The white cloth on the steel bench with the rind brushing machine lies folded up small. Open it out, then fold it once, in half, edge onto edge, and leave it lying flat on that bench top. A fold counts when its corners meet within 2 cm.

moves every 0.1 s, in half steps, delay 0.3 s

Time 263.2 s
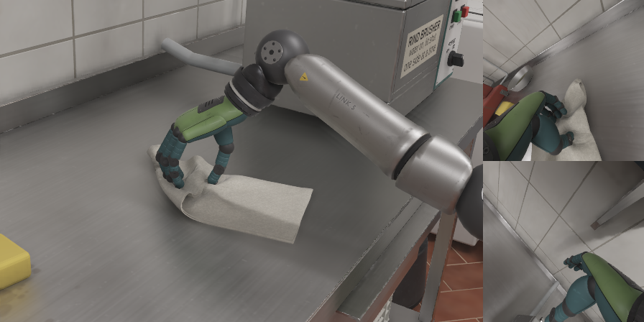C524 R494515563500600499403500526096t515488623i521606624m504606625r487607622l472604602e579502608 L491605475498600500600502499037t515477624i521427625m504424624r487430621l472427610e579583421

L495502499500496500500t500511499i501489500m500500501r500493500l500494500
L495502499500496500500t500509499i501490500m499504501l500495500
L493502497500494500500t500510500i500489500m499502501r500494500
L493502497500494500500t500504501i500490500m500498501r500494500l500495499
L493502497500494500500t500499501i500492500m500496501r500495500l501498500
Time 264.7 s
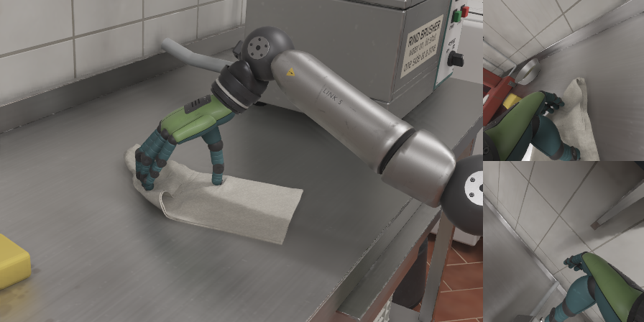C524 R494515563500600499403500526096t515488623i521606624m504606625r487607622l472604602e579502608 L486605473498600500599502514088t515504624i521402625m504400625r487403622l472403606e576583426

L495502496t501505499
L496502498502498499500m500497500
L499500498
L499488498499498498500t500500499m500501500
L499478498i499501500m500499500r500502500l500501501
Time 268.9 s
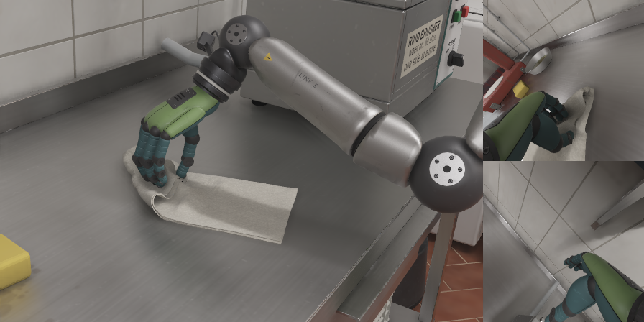C524 R494515563500600499403500526096t515488623i521606624m504606625r487607622l472604602e579502608 L480605475499600500591501541026t515474624i521433625m504434625r487435622l472434609e569582437

Lt500495500i500504500m500505500r500506500l500505500
Lt500495500i500504500m500505500r500506500l500505500
Lt500495500i500504500m500505500r500506500l500506500
Lt500495500i500505500m500505500r500506500l500506500
Lt500494500i500505500m500505500r500505499l501506500
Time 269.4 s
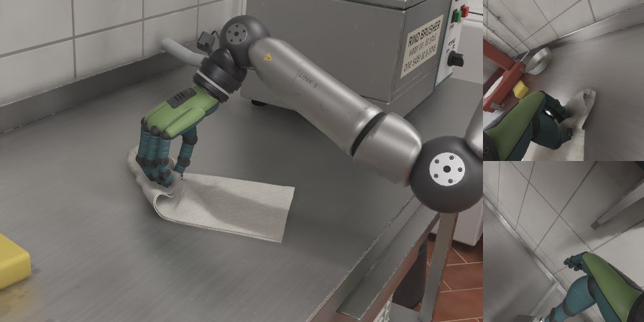C524 R494515563500600499403500526096t515488623i521606624m504606625r487607622l472604602e579502608 L480605475499600500591501541013t515468624i521440625m504441625r487444622l472442609e569582437

Lt500493500i500505500m500506500
Lt500492499i500506499m500506499
Lt500496499i500507499m500506499
Li500507498
Lt500492498i500504499m501503498
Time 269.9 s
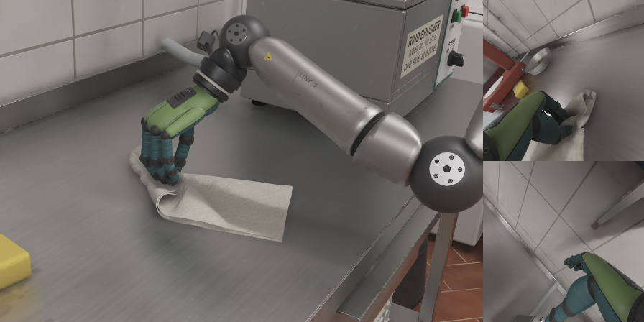C524 R494515563500600499403500526096t515488623i521606624m504606625r487607622l472604602e579502608 L480605475499600500591501541004t515465626i521445626m504447626r487452621l473451610e569582437

Lt500486497i500505498m501504498
Lt501482495i499507498
Lt501480494i499508497m500506497
hold
Li499509497
hold
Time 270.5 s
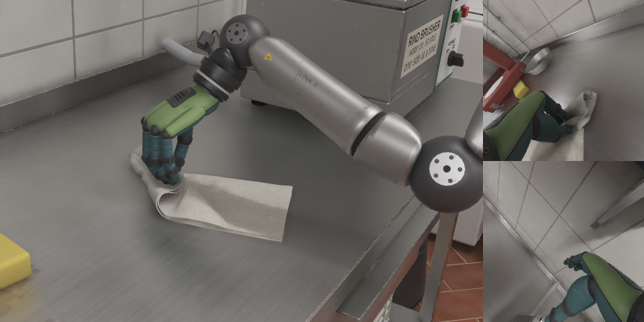C524 R494515563500600499403500526096t515488623i521606624m504606625r487607622l472604602e579502608 L480604475499600500591501541001t515464626i521447626m504449627r487453621l473451609e569582437

hold
L497496499m501507497
L493480497
L490468495t501481494
L490464495
L491474496
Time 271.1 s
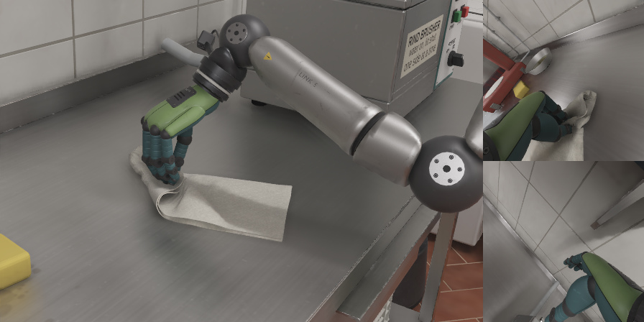C524 R494515563500600499403500526096t515488623i521606624m504606625r487607622l472604602e579502608 L480604475499600500591501541001t515464626i521447626m503449627r487453621l473451609e569582437

L496488498
hold
hold
hold
hold
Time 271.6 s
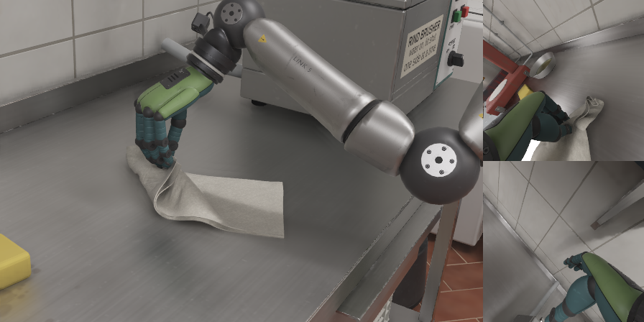C524 R494515563500600499403500526096t515488623i521606624m504606625r487607622l472604602e579502608 L478597474500600500591501541001t515464626i521447626m503449627r487453621l473451609e566579438

L501510502
L501522502
L503528501
L503528501
L501524502
L500518500
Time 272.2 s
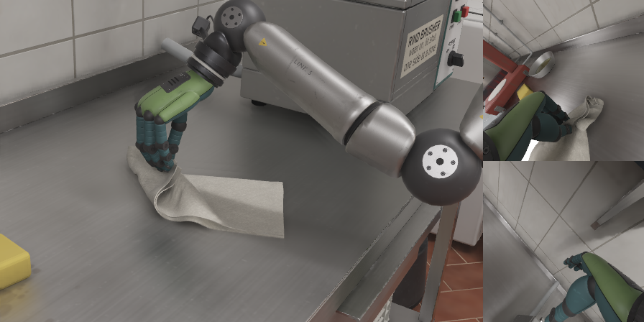C524 R494515563500600499403500526096t515488623i521606624m504606625r487607622l472604602e579502608 L478600474499600500591501541001t515464626i521447626m503449627r487453621l473451609e567580438

L497512499t501486496i500505498m501503498r500497501l499497500
L497508499t500490497i500504498m501501498l499495500
L496508498t500499498i500495500m500493499r500489501l500490500
L493508497t500494498i500496501m500499499r500496500l500496500
L493506497t500498498i500492499m500494499r500493499l500494500
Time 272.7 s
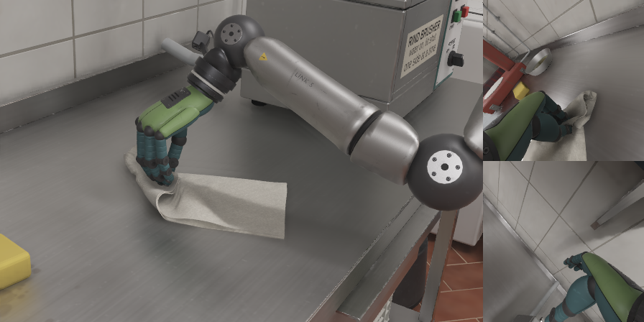C524 R494515563500600499403500526096t515488623i521606624m504606625r487607622l472604602e579502608 L478605474499600500591501541001t515464626i521447626m504449627r487452621l473451609e569582438

L495506496t501496498i501492499m500498499r500499499l500499500
L495506496t501502498i501488496m500492499r500494500l500493500
L493506497t501501499i501491498m500498500r500498500l500497500
L493504497t500508500i500488499m500492501r500493500l500493500
L493502497t500509500i499495501m500492501r500493500l500494500
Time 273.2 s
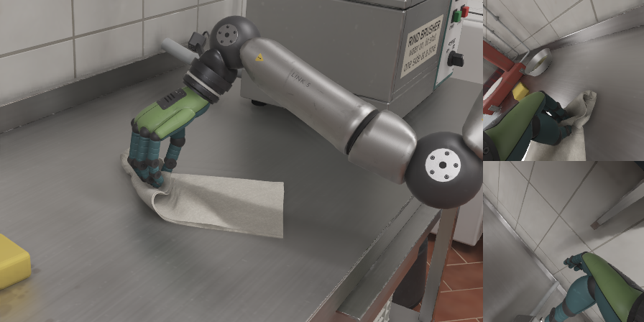C524 R494515563500600499403500526096t515488623i521606624m504606625r487607622l472604602e579502608 L477605474499600500591501541005t515463624i521443625m504443625r487443621l472442609e568581438

L493504497t500516500i499495502m500485501r500490500l501491500
L493504497i500500502r500494500l500494500
L496504498t500516500i500495501m500485500r500491500l500491500
L496504498t501514499i500492500m501486499r500491500l500491500
L496506498t501512499i500491500m501488499
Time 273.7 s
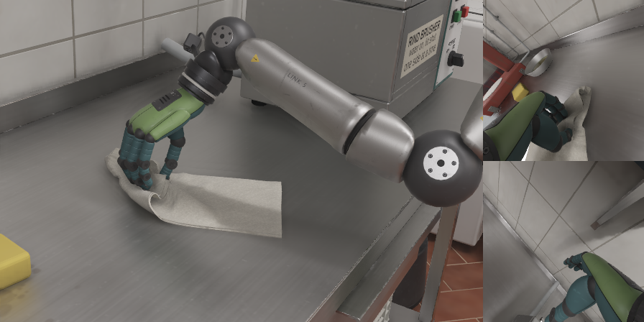C524 R494515563500600499403500526096t515488623i521606624m504606625r487607622l472604602e579502608 L475605473499600500591501541027t515473623i521430624m504433625r487433621l472432609e567581438

L499508498t500507500i500493500
L500508500t500498501i500501500m500499501r500503500l500503500
Lt500489501i500505500m499504501
Lt500485500i500507500m499506501
hold
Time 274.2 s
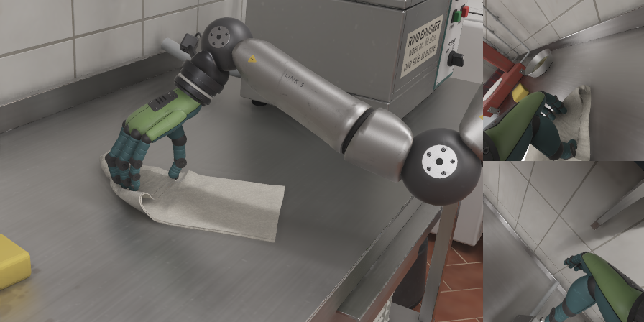C524 R494515563500600499403500526096t515488623i521606624m504606625r487607622l472604602e579502608 L474605472499600500591501541058t516491622i521423625m505415624r487422621l473421610e567580438

Lt500490499i500505499m500504500r500503500l500502500
Lt500495500i500504500m500504500r500504500l500504500
Lt500499500r500504500l500504500
Lt500502501r500503500l500504500
Lm500502500r500503500l500503500
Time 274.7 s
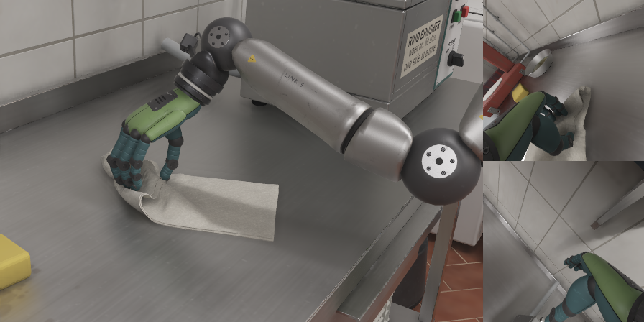C524 R494515563500600499403500526096t515488623i521606624m504606625r487607622l472604602e579502608 L474605472499600500591501541036t515476623i521430625m504421625r487426622l472425610e567580438

Lr500503500
Lt500502501m500502501l500502500
L502506499t500503501i500499501m500500501r500499500l500499500
L499504498i500497501m500501501r500497500l500497500
L496504498t500509500i500490500m500497500r500490500l500490500
L496504498t500508500i500489500m500496500l500489500
L496504498m500498500r500493500l500494499
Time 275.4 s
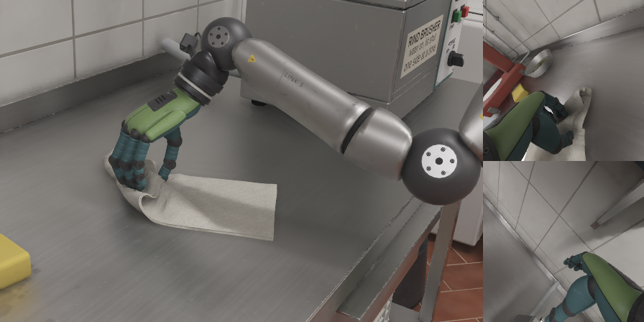C524 R494515563500600499403500526096t515488623i521606624m504606625r487607622l472604602e579502608 L473605472499600500591501541032t515475624i521433625m504425625r487433621l472431610e567580438

L495504496t500504501i500494500m500497500r500496500l500496500
L493504497t499508501i500492500m500495500r500495500l500496500
Lt499514500i500486500m500488500r500490500l500491500
L497504499t499514499i500486499m500489500
Lt500512499i500490499m500491500
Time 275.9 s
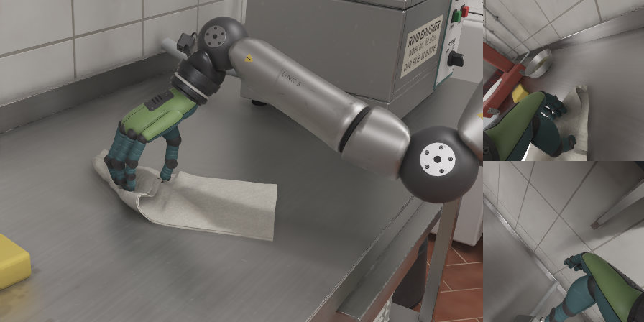C524 R494515563500600499403500526096t515488623i521606624m504606625r487607622l472604602e579502608 L472605472499600500591501541047t515484624i521422625m504422625r487422622l472419609e566580438

L500496500t500504500
L500486500t500497500i500500501m500498500r500502500l501502500e495492491
L500476500t501490501i500507501m500503500r500504500l501504500
L499474498t501486500i500510501m500506500l500503500
L505476501
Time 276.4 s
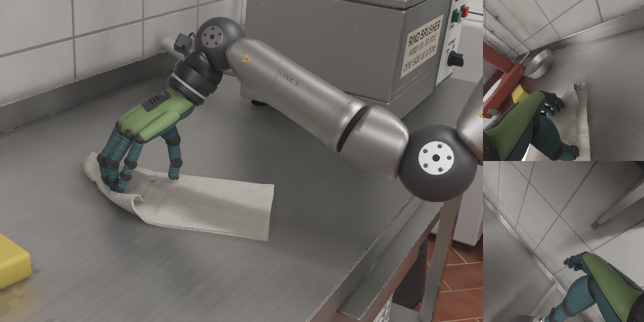C524 R494515563500600499403500526096t515488623i521606624m504606625r487607622l472604602e579502608 L472605471499600500591501541078t515500624i521406624m504408625r487412622l472410609e566579439

L515480505500498500500t500498500i500502500m500504500r500505500l500504500
L526482508500494500500t499497500i500505500m500507500r500510500l500509500
L530482510500494500500t499492500i500510500m500512500r500512500l500511500
L530482510500496500500t500489500i500511500m500512500r500512500l500511500
L526484508500496500500t500490500i500512500m500512500r500512500l500511500
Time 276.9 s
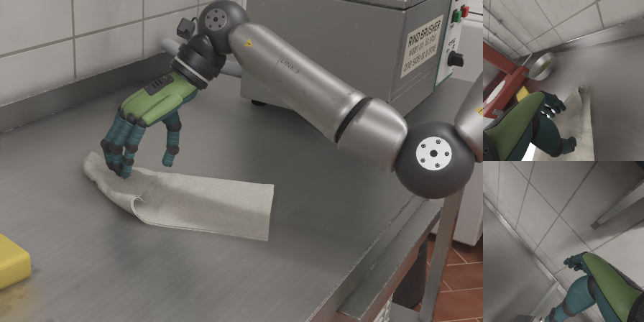C524 R494515563500600499403500526096t515488623i521606624m504606625r487607622l472604602e579502608 L473599472499600500591501542057t516486624i521415626m504414625r487417622l473416609e564578437

L518490506t500490500i500513500m500512500r500505500l500504500
Lt500501500i500502500m501500500l500501500
Lt501495499i500504499m500501500r500502500l500503500
L500500500t500498500i500504500m500503500
Lt500496500i500505500
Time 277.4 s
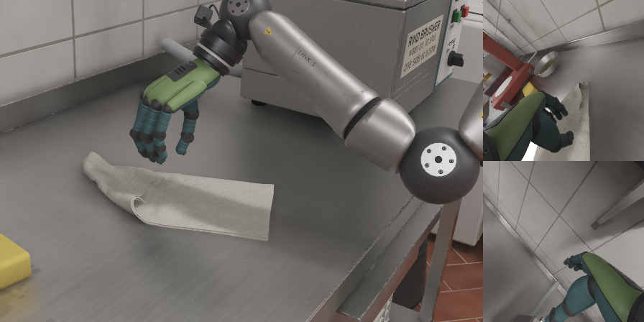C524 R494515563500600499403500526096t515488623i521606624m504606625r487607622l472604602e579502608 L480595474499600500589501546027t515474624i521432626m504432625r487435622l472432609e566579438

Lt500497500m500505500
Lt500497499i500502499m500500499
L489504497t500499500i500500499m500498500r500499500l500499500
L474510495t500506500i500494500m500493500r500494500l500494500
L463522497498498501500t500512501i500488501m500491501r500489500l500490500
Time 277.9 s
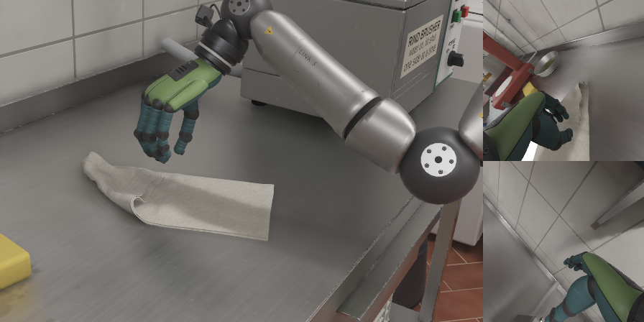C524 R494515563500600499403500526096t515488623i521606624m504606625r487607622l472604602e579502608 L480595474499600500589501546018t515470624i521437626m504436625r487437622l472435610e566579438

L460534496498500504500t500512500i500488500m500491500r500489500l500489500
L472536496i500493500m500495500
L487528498
L498520501t500501500
L501516502
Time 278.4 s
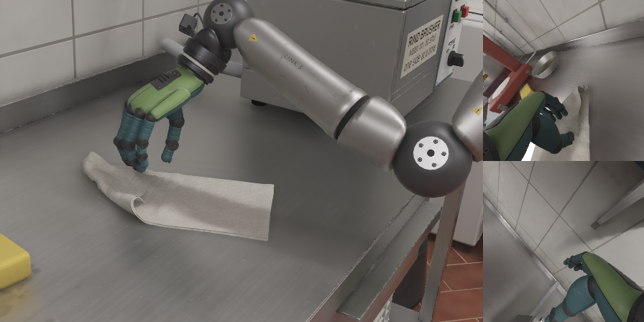C524 R494515563500600499403500526096t515488623i521606624m504606625r487607622l472604602e579502608 L473599473498600499589502546036t515479624i521428625m504427625r487427622l472425610e564578440

L500510500
hold
hold
Lt500497500i500503500m500503500r500504500l500502500
Lt500495500i500505500m500505500r500505500l500504500
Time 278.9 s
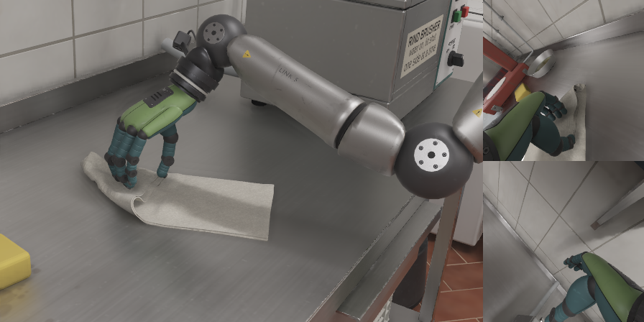C524 R494515563500600499403500526096t515488623i521606624m504606625r487607622l472604602e579502608 L471604473498600499589503546042t515482624i521425625m504425625r487424622l472422610e565579440

Li500505500m500505500r500505500
Lt500496500i500505500m500505500r500505500l500504500
L500502500t500496500i500505500m500505500r500505500l500504500
Li500505500m500505500r500505500l500505500
Lt500496500i500505500m500505500r500505500l500505500
Lt500496500i500505500m500505500r500505500l500506500
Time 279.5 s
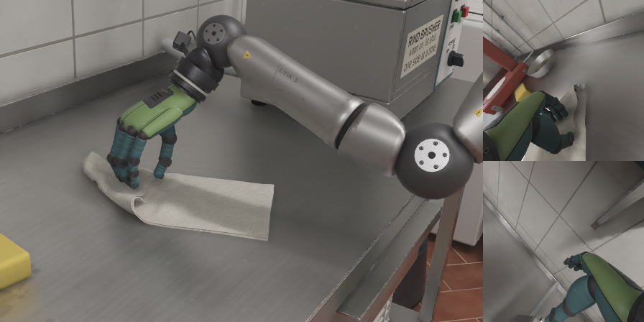C524 R494515563500600499403500526096t515488623i521606624m504606625r487607622l472604602e579502608 L471604473497600499589503546030t515476624i521432625m504432625r487431622l472427610e565579440

Lt500496500i500505500m500505500r500505500l500506500
Lt500496500i500505500m500505500r500506500l501506500
Lt500496500i500506500m500505500r500506500l501506500
Lt500495500i500506500m500505500r500506500l500506500
L500500500t500495500i500506500m500505500r500506500l500506500
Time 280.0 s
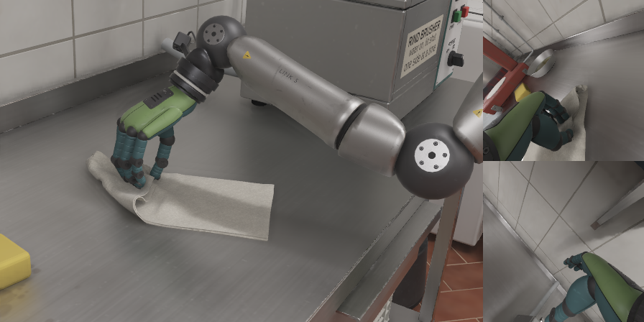C524 R494515563500600499403500526096t515488623i521606624m504606625r487607622l472604602e579502608 L471605473497600499589503546017t515471624i521439626m504439625r487439622l472436610e565579440

Lt500495500i500506500m500506500r500506500l500506500
Lt500495500i500507499m500506500r500506500l500506499
Lt500494500i500507498m500506500r501505500l500506499
Lt500494499m500505499
Lt500492499
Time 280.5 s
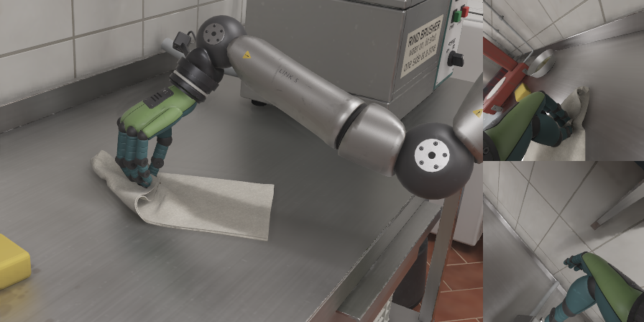C524 R494515563500600499403500526096t515488623i521606624m504606625r487607622l472604602e579502608 L471605473497600499589503546003t515465625i521447626m504447626r487449622l472446610e565579440

Lt500493498
Lt501488496i499507497m500504498
Lt501484494i499509496m501505497
Lt501485495
Li499509497
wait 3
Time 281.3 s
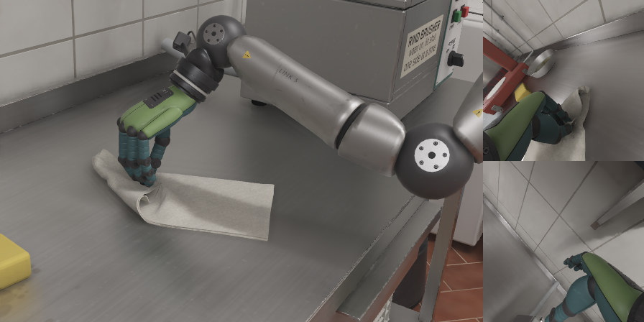C524 R494515563500600499403500526096t515488623i521606624m504606625r487607622l472604602e579502608 L471605473497600499589503546000t515462625i522449626m504450626r488453622l472451609e565579440

L500498500m500505498
L496486498
L491476494
L489472493
L490476495
L495484496
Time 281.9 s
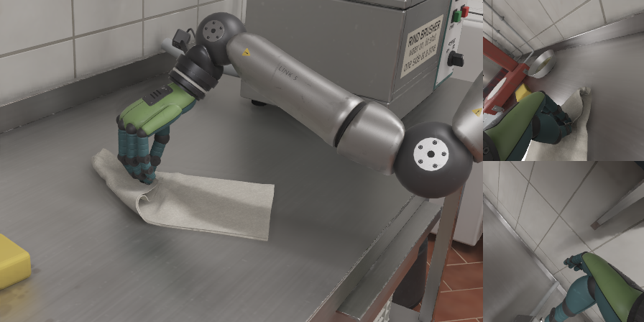C524 R494515563500600499403500526096t515488623i521606624m504606625r487607622l472604602e579502608 L471603472498600499589503546000t515463625i522450626m504451626r488453622l472451609e565579440

hold
hold
L497498499
L487488489501500497500
L472476477503500493500
L455466460505502490500
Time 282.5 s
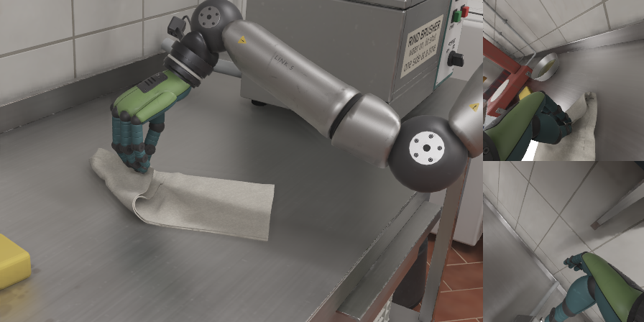C524 R494515563500600499403500526096t515488623i521606624m504606625r487607622l472604602e579502608 L470598471497600499589503546000t515463625i522450626m504451626r488453622l472451609e563577440

L438468448508502486500
L429484440509502483500
L429508440507504484500
L442528451506504487500
L455542464505502490500
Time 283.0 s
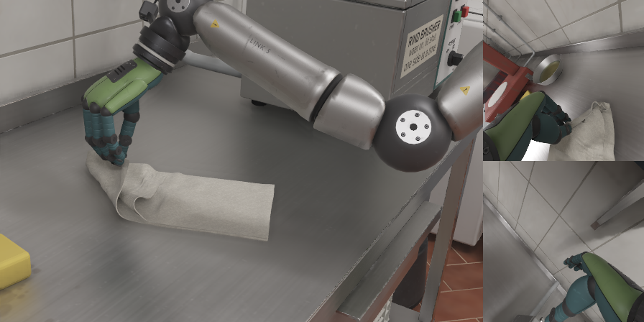C524 R494515563500600500403500526096t515488623i521606624m504606625r487607622l472604602e579502608 L460592463505600503589494545000t515463625i522450626m504451626r488453622l472451609e555569440

L472542477503500493500
L483534487501500495500
L491522494
hold
hold
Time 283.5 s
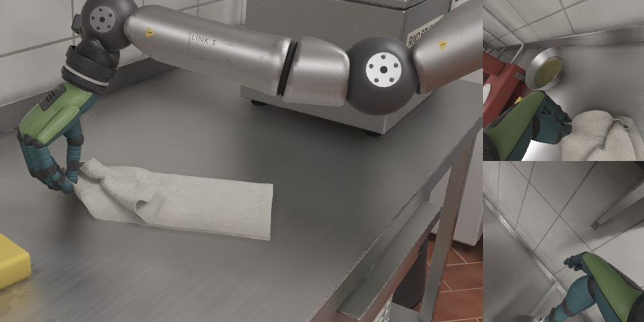C524 R494515563500600500403500526096t515488623i521606624m504606625r487607622l472604602e579502608 L447599452518598509588480542000t515463625i522450626m504451626r488453622l472451609e545554445

hold
L499498498
Lt500493497i499501499m500497499r499493501l498494502
L496496498t500507499i500486501m500488500r499484501l498482502
L496496498t500517500i500477501m500478501r499476500l500475500
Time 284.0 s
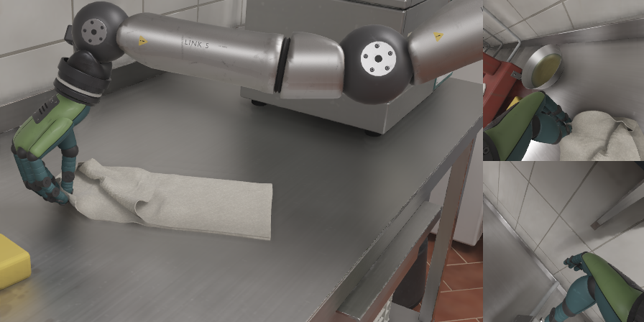C524 R494515563500600499403500526096t515488623i521606624m504606625r487607622l472604602e579502608 L446602451519598509588479542000t515463625i522450626m504451626r488453622l472451609e543552447

L496496498t500519500i499478500m500477500r501482500
L498494497i499486499m500487499r501492499l501492499
L497482499499500503500t500505500m500494499r500494499l501495499
L497468499499500505500
L504464502497500507500m500499500
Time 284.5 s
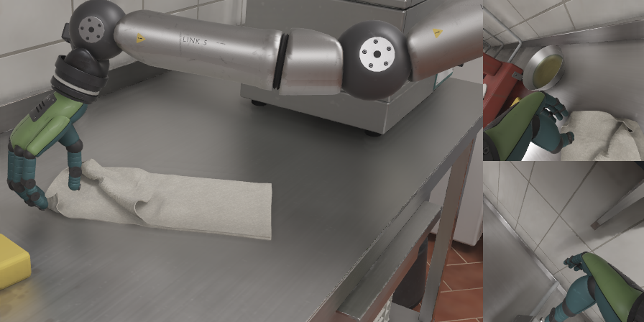C524 R494515563500600499403500526096t515488623i521606624m504606625r487607622l472604602e579502608 L445601450519598509588479542036t515479625i521428626m504428626r488429623l471426610e543551447

L512466509495498508500r500499500
L533478527496498509500
L552488543495498510500e540560473
L568498555495498510500
L578500563496498512500
